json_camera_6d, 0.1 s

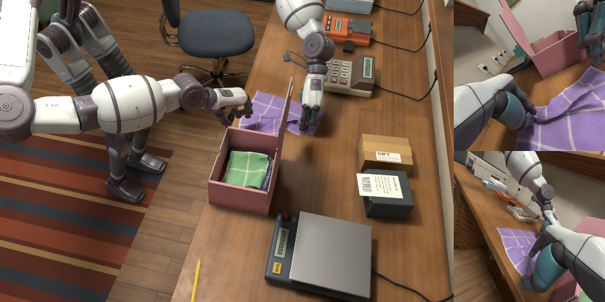R 34 -106 1341, 20 55 81, 91 -40 4, 31, tips 21 22 154, 21 94 155, 9 54 93. L 258 -84 1369, -4 79 62, 4 -62 79, 0, tips 18 -47 153, 31 -60 154, 9 -56 79. Base. Camera 1743, 0 -66 -75
{"right": {"position": [0.034, -0.106, 1.341], "rotation": [-0.351, -0.736, 0.579, 0.915, -0.402, 0.044], "gripper": 0.031, "thumb": [0.021, 0.022, 0.154], "index": [0.021, 0.094, 0.155], "middle": [0.009, 0.054, 0.093]}, "left": {"position": [0.258, -0.084, 1.369], "rotation": [-0.998, -0.056, 0.004, 0.037, -0.615, 0.788], "gripper": 0.000, "thumb": [0.018, -0.047, 0.153], "index": [0.031, -0.060, 0.154], "middle": [0.009, -0.056, 0.079]}, "base": [0.000, 0.000, 0.000]}

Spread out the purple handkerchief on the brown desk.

{"right": {"position": [0.034, -0.106, 1.341], "rotation": [-0.351, -0.736, 0.579, 0.915, -0.402, 0.044], "gripper": 0.032, "thumb": [0.021, 0.022, 0.154], "index": [0.022, 0.094, 0.155], "middle": [0.009, 0.055, 0.092]}, "left": {"position": [0.258, -0.080, 1.364], "rotation": [-0.998, -0.057, 0.005, 0.039, -0.620, 0.784], "gripper": 0.000, "thumb": [0.023, -0.063, 0.148], "index": [0.028, -0.045, 0.148], "middle": [0.009, -0.056, 0.078]}, "base": [0.000, 0.000, 0.000]}
